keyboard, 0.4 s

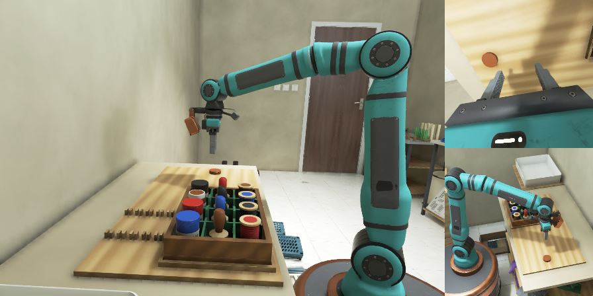R -30 223 1041, 0 100 -1, -4 -1 -100, 66. Camera 366, 1 21 98, 100 -3 0

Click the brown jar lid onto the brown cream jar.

> d6 f52 w69
